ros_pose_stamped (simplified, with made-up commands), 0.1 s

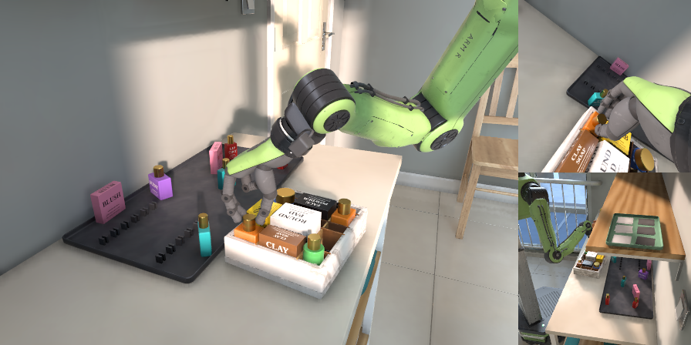R 399 -334 871, 1 -1 -100, 72 -70 1, 21, tips 15 29 125, 25 65 126, 7 65 125, -10 44 56. Base. Camera 566 177 1189, -31 -86 -41, -94 34 -1
pose: {position: {x: 0.3991, y: -0.3336, z: 0.8714}, orientation: {x: 0.921, y: 0.389, z: 0.005, w: 0.005}}
gripper: {position: 0.0210}
thumb: {thumb_x: 0.0151, thumb_y: 0.0291, thumb_z: 0.1246}
index: {index_x: 0.0246, index_y: 0.0652, index_z: 0.1256}
middle: {middle_x: 0.0067, middle_y: 0.0649, middle_z: 0.1247}
ring: {ring_x: -0.0100, ring_y: 0.0435, ring_z: 0.0558}
base: {forward: 0.0000, left: 0.0000, turn_left: 0.000}

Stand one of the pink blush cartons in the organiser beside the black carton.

pose: {position: {x: 0.3994, y: -0.3337, z: 0.8852}, orientation: {x: 0.921, y: 0.389, z: 0.003, w: 0.011}}
gripper: {position: 0.0220}
thumb: {thumb_x: 0.0151, thumb_y: 0.0282, thumb_z: 0.1246}
index: {index_x: 0.0241, index_y: 0.0658, index_z: 0.1256}
middle: {middle_x: 0.0067, middle_y: 0.0648, middle_z: 0.1246}
ring: {ring_x: -0.0100, ring_y: 0.0404, ring_z: 0.0625}
